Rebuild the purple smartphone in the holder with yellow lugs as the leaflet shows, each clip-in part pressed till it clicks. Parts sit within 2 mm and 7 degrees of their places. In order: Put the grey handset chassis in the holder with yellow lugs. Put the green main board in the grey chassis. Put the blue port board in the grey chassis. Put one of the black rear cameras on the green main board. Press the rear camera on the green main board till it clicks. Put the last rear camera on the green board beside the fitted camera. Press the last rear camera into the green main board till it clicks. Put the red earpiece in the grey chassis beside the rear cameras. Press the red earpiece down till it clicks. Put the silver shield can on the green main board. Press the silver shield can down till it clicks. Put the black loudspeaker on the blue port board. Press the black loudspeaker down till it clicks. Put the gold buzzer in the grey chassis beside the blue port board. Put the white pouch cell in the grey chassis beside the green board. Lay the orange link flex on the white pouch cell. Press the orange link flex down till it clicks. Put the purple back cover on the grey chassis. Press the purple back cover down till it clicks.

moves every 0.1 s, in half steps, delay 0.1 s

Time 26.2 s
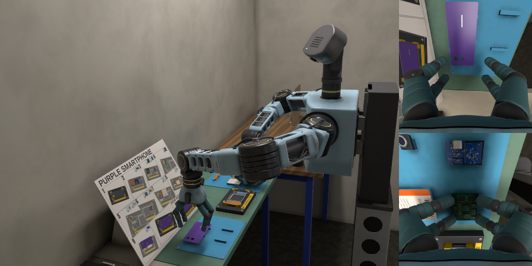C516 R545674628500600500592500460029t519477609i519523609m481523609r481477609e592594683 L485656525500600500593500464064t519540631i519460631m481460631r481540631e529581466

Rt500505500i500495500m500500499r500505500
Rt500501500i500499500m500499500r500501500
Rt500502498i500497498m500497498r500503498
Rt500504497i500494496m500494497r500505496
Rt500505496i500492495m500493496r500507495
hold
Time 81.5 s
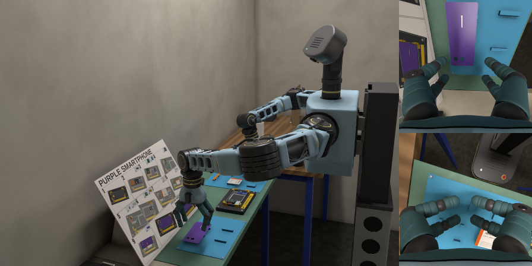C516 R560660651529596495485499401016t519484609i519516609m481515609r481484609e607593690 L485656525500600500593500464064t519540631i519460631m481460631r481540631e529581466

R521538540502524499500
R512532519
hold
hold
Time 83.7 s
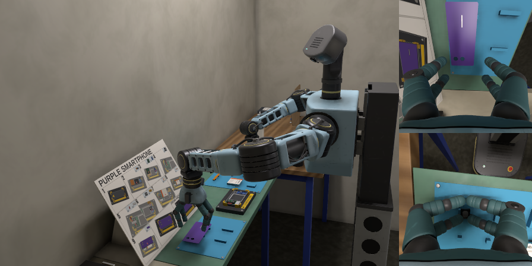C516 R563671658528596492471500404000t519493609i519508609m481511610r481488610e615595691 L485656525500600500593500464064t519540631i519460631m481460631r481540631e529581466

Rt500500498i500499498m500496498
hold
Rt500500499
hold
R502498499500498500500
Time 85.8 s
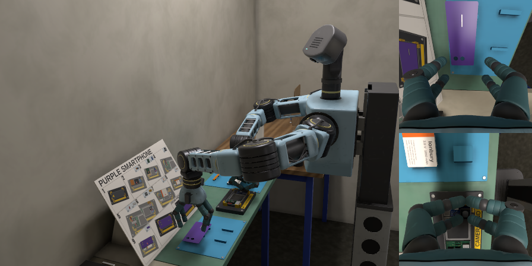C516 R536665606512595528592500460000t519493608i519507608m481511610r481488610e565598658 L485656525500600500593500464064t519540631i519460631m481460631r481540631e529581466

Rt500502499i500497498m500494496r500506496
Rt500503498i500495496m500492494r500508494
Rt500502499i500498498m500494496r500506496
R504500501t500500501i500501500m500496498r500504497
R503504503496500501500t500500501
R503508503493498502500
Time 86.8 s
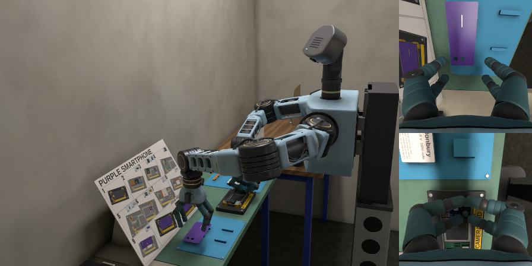C516 R536668606510597524592500461000t519494608i519507608m481511610r481488610e566599659 L485656525500600500593500464064t519540631i519460631m481460631r481540631e529581466

Rt500500499i500499499m500495496r500506496
Rt500495501i500504501m500499498r500501498
Rt500492502i500507502m500503499r500498499
Ri500507502r500497499
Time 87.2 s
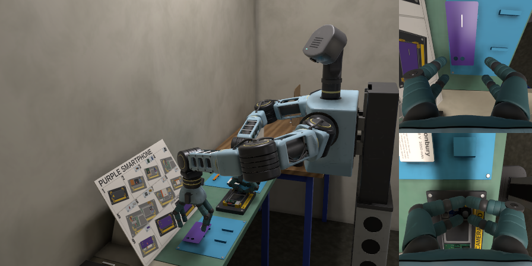C516 R536669606510597524592500461000t519493608i519507607m481511610r481488610e566599659 L484656525500600500593500464064t519540631i519460631m481460631r481540631e529581466

Rm500503500
hold
hold
hold
R501498504501500504500
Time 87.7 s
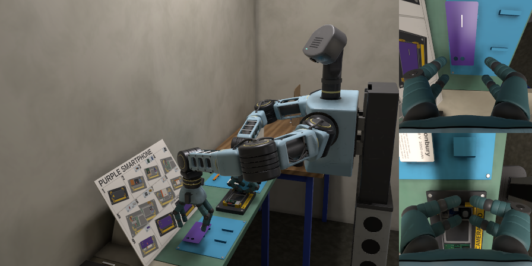C516 R536669606510597524592501461012t519486609i519514609m481514609r481486609e566599659 L484656525500600500593500464064t519540631i519460631m481460631r481540631e529581466

R498496508504498509500
R495494513507496514500
R492494515508496517500
R495496513507496514500
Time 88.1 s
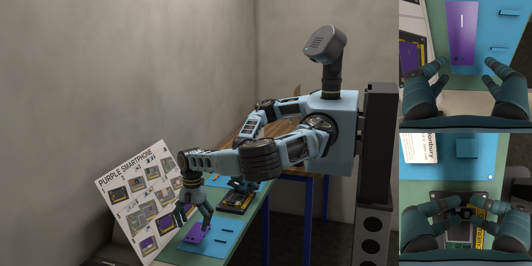C516 R535668607505596526593505462012t519486609i519514609m481514609r481486609e567599660 L485656525500600500593500464064t519540631i519460631m481460631r481540631e529581466

R496498509503496511500
R499502506
R501506504
R503516503
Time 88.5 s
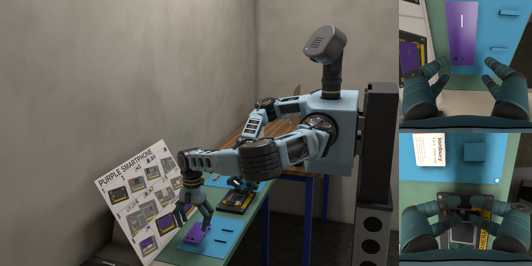C516 R534668609498596528593513465012t519486609i519514609m481514609r481486609e567597661 L485656525500600500593500464064t519540631i519460631m481460631r481540631e529581466

R506524501
R505530503
R503532503
R501528504m500505508r500500501
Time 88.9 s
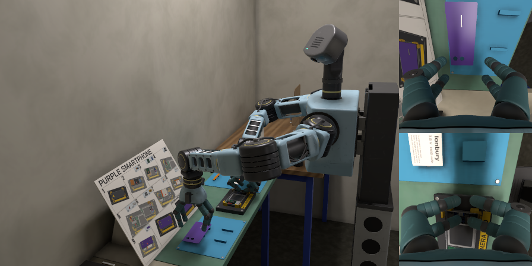C516 R535670609497596528593513465012t519486609i519514609m481510603r481486608e568599661 L485656525499600500593501464064t519540631i519460631m481460631r481540631e529581466

Rm500507510
Rm500510512r500499504
Rm500512514r500499505
Rm500513515
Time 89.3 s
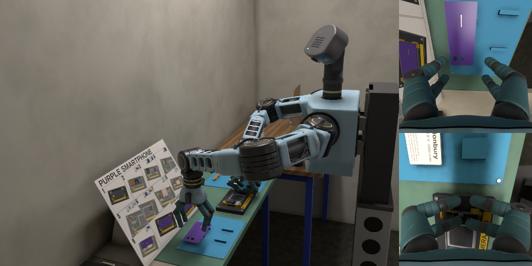C516 R534671609496596527593513465012t519486609i519514609m481508601r481487606e568599661 L485656525500600500593501464064t519540631i519460631m481460631r481540631e529581466

Rm500515516r500498506
Rm500517517r500498506
Rm500519517r500497507
R505524505m500521518r500496507
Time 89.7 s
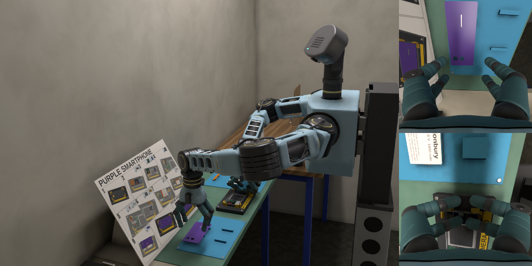C516 R534671609496596526593513465012t519486609i519514609m481508602r481488607e568599661 L485656525500600500593501464064t519540631i519460631m481460631r481540631e529581466

hold
R505528505m500522517r500495507
R506530508m500523516r500494507
hold
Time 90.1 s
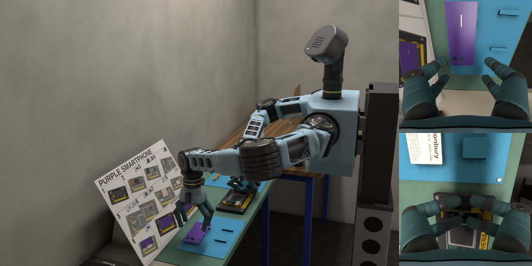C516 R534670609496596526593514465012t519486609i519514609m481508604r481488608e568599661 L485656525499600500593501464064t519540631i519460631m481460631r481540631e529581466

Rm500524516r500493507
Rm500525516r500493508
Rm500526516r500492508
Rm500527516
R507528506r500491508
R507514506m500528516r500490509
R507494506m500529516
R506458508507500498500m500529515r500489509
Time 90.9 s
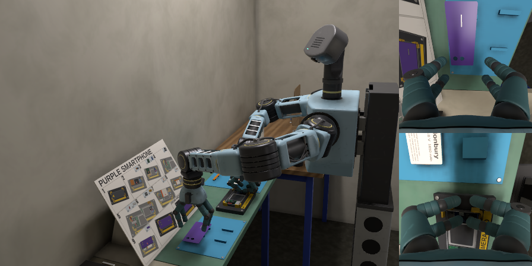C516 R534670609496596526592513464012t519486609i519514609m481509605r481487609e568599662 L485656525500600500593501464064t519540631i519460631m481460631r481540631e529581466

R505426512m500527513r500495503
R499408537505494497500r500504496
R490410570503488497500m500498499r500506494
R481440607501482494500m500483492r500506494
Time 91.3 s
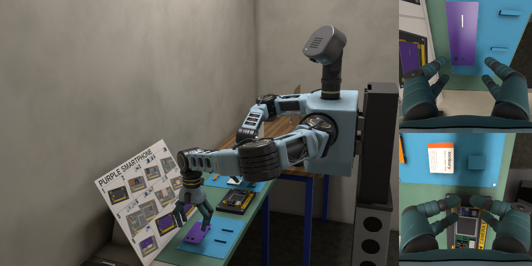C516 R534658613497596528593513466012t519486609i519514609m481536619r481482614e569594664 L484656525500600500593500464064t519540631i519460631m481460631r481540631e529581466

R475472630500478492500m500480491
R470494641502476490500m500485493
R472504643502476492500m500492496
R472504643502474492500
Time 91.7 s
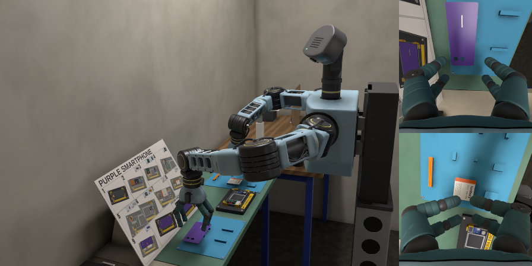C516 R529653635498596528597508479012t519486609i519514609m481516611r481486609e579588675 L485656526500600500593500464064t519540631i519460631m481460631r481540631e529581466

R472506643502474492500e551486536
R471506645502476492500
R472508643503476495500
R474518636503478495500
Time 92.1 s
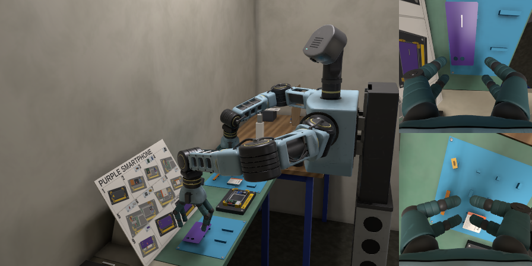C516 R523654660499596528600503494012t519486609i519514609m481514610r481486609e588586682 L485656525500600500593500464064t519540631i519460631m481460631r481540631e529581466

R477532622503478495500
R483550591503484497500
R489558559502490499500
R495554530
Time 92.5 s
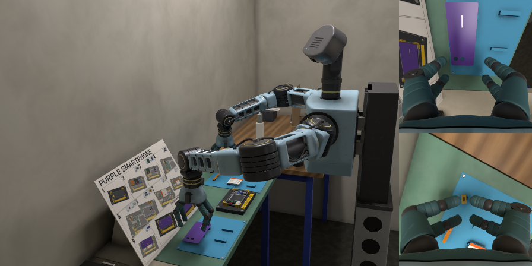C516 R519660680499596528600500505012t519486609i519514609m481514610r481486609e592587684 L485656525500600500593501464064t519540631i519460631m481460631r481540631e529581466

R499540510
R502524500501498502500
hold
hold
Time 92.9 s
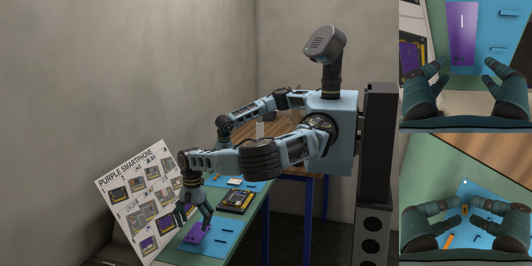C516 R519666682498596529600500507012t519486609i519514609m481514610r481486609e591591684 L485656525500600500593500464064t519540631i519460631m481460631r481540631e529581466

hold
R500510498
R499522498500498500500
R499526498
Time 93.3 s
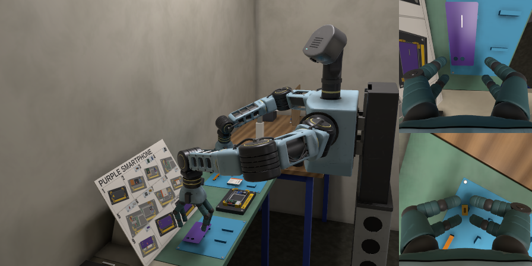C516 R518667682498596529600500507012t519486609i519514609m481514610r481486609e591591684 L485656525500600500593500464064t519540631i519460631m481460631r481540631e529581466

R500524500
hold
hold
hold
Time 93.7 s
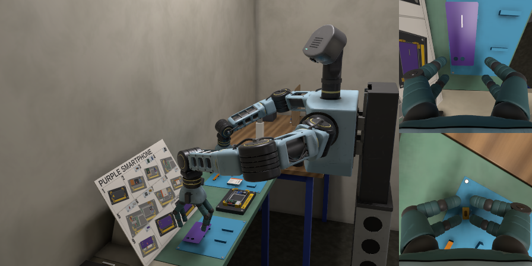C516 R518671682498596529600500508012t519486609i519514609m481514610r481486609e590593683 L485656525500600500593500464064t519540631i519460631m481460631r481540631e529581466

Rt500505500i500495500m500495500r500505500
hold
Rt500505500i500495500m500495500r500505500
Rt500505500i500495500m500495500r500505500
Rt500505500i500495500m500495500r500505500
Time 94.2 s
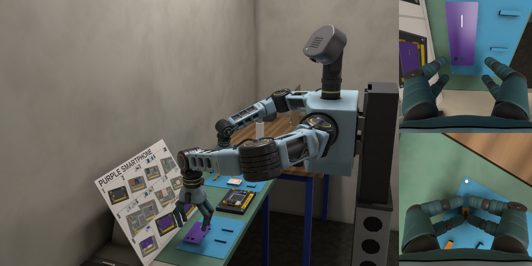C516 R518671682498596529600500508003t519491609i519510609m481510609r481490609e590593683 L485656525500600500593500464064t519540631i519460631m481460631r481540631e529581466

Rt500500499i500499499m500498498r500501499
Rt500500498i500498497m500496496r500504496
Ri500499498m500497497r500502497
Rm500496497r500504497
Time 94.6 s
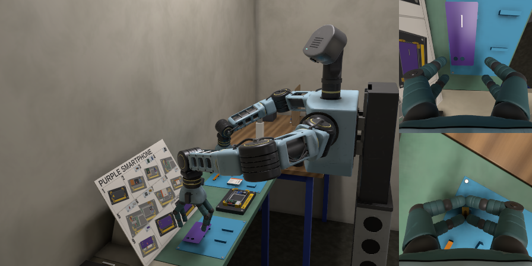C516 R518671682498596529600500508000t519493609i519507609m481509610r481491610e590593683 L485656525500600500593500464064t519540631i519460631m481460631r481540631e529581466

Rm500497498r500503498
R502498499
R504486493500502500500
R505472479500504502500
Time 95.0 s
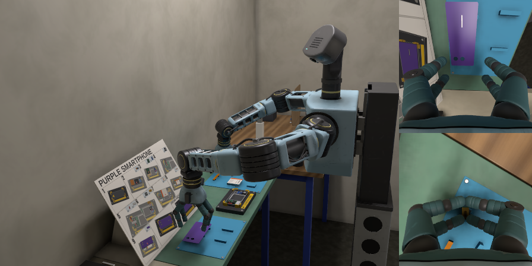C516 R518671682498596529600500508000t519493608i519507608m481509610r481491609e590593683 L485656525500600500593500464064t519540631i519460631m481460631r481540631e529581466

R508466444501510504500
R513468410500518506500
R515476378500524506500
R517482360500528506500e456498472
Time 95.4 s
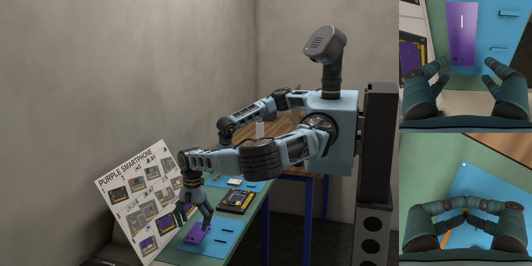C516 R519666671497595530600503501000t519493608i519507608m481509610r481491609e590591683 L485656525500600500593500464064t519540631i519460631m481460631r481540631e529581466

R520488350500530508500e447504464
R520490348500530508500e441506456
R522492349500530508500e439512449
R522490349500530508500e433514438
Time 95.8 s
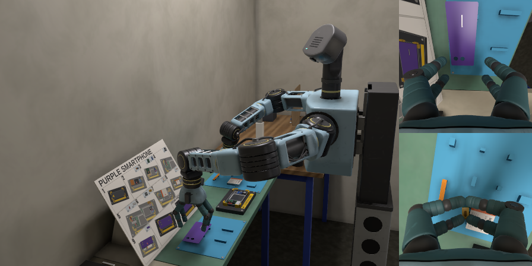C516 R522663646497595531598508483000t519493608i519507608m481509610r481491609e582591678 L485656525500600500593500464064t519540631i519460631m481460631r481540631e529581466

R521492353500530508500
R519494360500528506500
R516504382500524506500
R514514406501518504500
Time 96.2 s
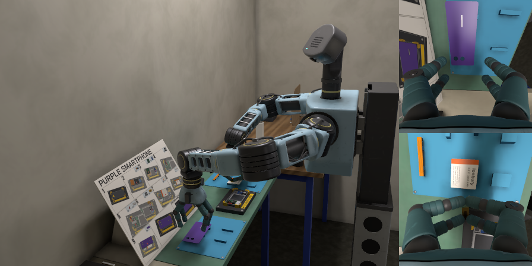C516 R526662620499595532593513467000t519493608i519507608m481509610r481491609e570594666 L484656525500600500593500464064t519540631i519460631m481460631r481540631e529581466

R511522441501512504500
R508524469
R504516491
R502508499
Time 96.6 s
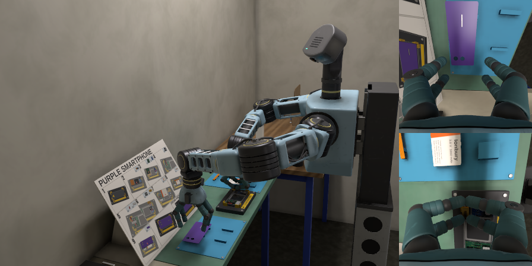C516 R527666610499594533591515460000t519493608i519507608m481509610r481491609e565598657 L484656525500600500593500464064t519540631i519460631m481460631r481540631e529581466

hold
hold
hold
R504502501498500501500
R504506499495500503500
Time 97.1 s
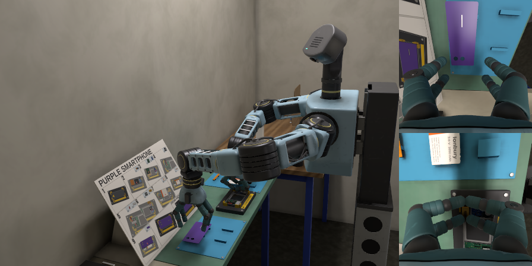C516 R527667610499594533591515460000t519493608i519507608m481509610r481491609e565598656 L484656525500600500593500464064t519540631i519460631m481460631r481540631e529581466

R506510500493500502500
R504512501
R503508503
R503504503
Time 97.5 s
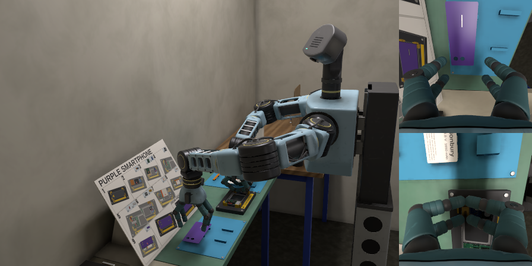C516 R527668609498595530590515460000t519493608i519507608m481509610r481491609e566599658 L485656525500600500593500464064t519540631i519460631m481460631r481540631e529581466

hold
R503500503
Rt500498500i500502500m500499498r500501498
Rt500495501i500505501m500503499r500498499
Rt500494501i500507501m500505499r500496499
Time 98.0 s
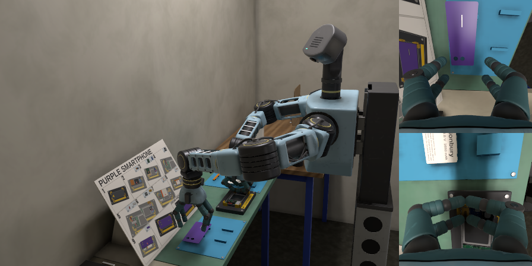C516 R528669610498595530590515460000t519492608i519508608m481509609r481491609e566599658 L485656525500600500593500464064t519540631i519460631m481460631r481540631e529581466

Rt500495501m500505500r500495500
hold
hold
Rr500499501
hold
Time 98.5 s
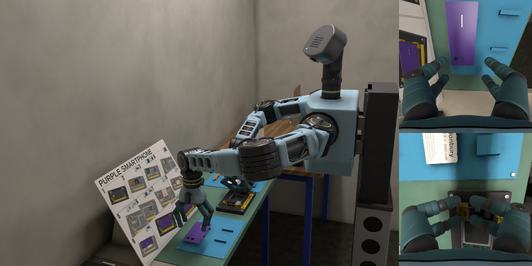C516 R528669610498595530590515460012t519486609i519514609m481514609r481486609e566599658 L485656525500600500593500464064t519540631i519460631m481460631r481540631e529581466

hold
R502484500r500499501
R502468507498500501500
R502458533489498501500
R504460565480498499500t500494500i500506500m500506500r500494500
R506480599470498496500t500485504i500515504m500514504r500486504
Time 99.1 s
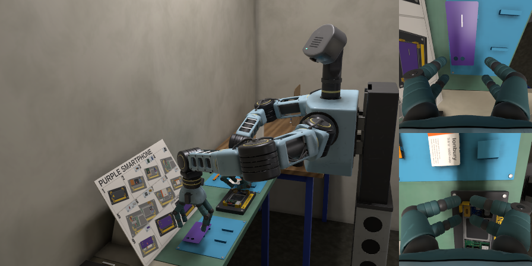C516 R527665611497596528590515460012t519486609i519514609m481514609r481486609e567597661 L484656525500600500593500464064t519540631i519460631m481460631r481540631e529581466

R506500615464498497500t500483506i500517506m500517506r500483506
R505516611466498497500
R504522590471498499500
R503522561482498497500r500497501
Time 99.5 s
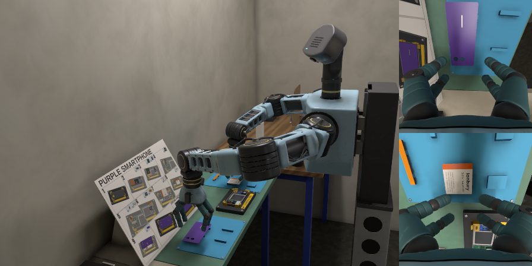C516 R528663629499600509591505459043t519470615i519529614m481529614r481471614e582596677 L485656526500600500593500464064t519540631i519460631m481460631r481540631e529581466

R501520535490498499500
R502514515
hold
R502502500
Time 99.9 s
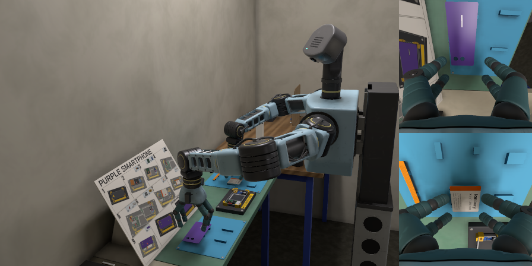C516 R528667637500600500592500460047t519468615i519531615m481531615r481468615e589598681 L485656525500600500593500464064t519540631i519460631m481460631r481540631e529581466

hold
hold
R502510500
R502522500
R502528499500500498500
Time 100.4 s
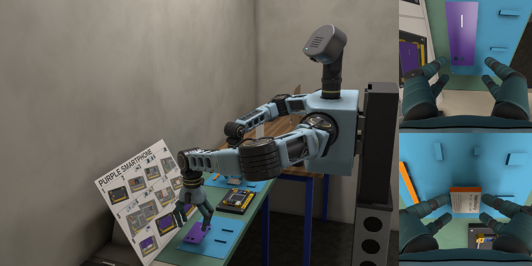C516 R528668637499600500592501460047t519468615i519531615m481531615r481468615e589598681 L485656525500600500593500464064t519540631i519460631m481460631r481540631e529581466

R502524499
R502514500
hold
hold
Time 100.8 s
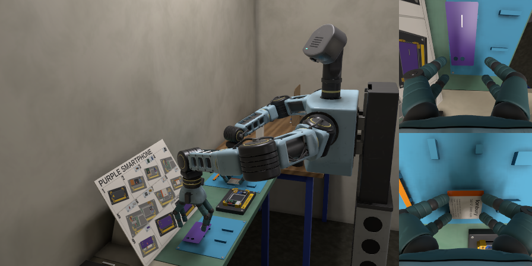C516 R528672637500600500592500460047t519468615i519531615m481531615r481468615e588600680 L485656525500600500593500464064t519540631i519460631m481460631r481540631e529581466

Rt500501500i500499500m500499500r500502500
Rt500503499i500495499m500495499r500505499
Rt500504498i500494498m500494498r500506498
Ri500494498m500494498r500506498
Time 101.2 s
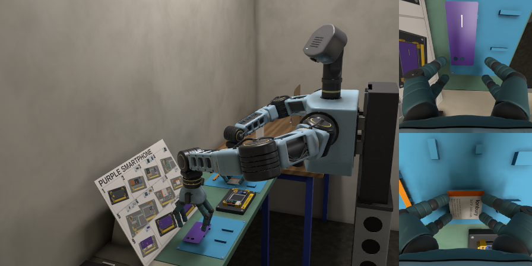C516 R528672637500600500592500460045t519469615i519530615m481531615r481469615e588600680 L485656525500600500593500464064t519540631i519460631m481460631r481540631e529581466

Rt500504499m500495498r500506498
Rt500504499i500495498m500495498r500506498
Rt500503498i500494497m500494497r500506497
Rt500504498i500493497m500493497r500507497
Ri500492496m500492496
Rm500492497
R502494500
R502480499500496500500
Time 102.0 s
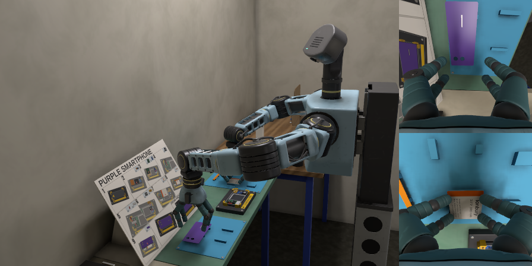C516 R528672637500600500592500460040t519472613i519528613m481528613r481472613e588600680 L485656525500600500593500464064t519540631i519460631m481460631r481540631e529581466

R502468492498480500500
R501462480498456500500
R502468468500432500500
R500476459500414502500e474482487
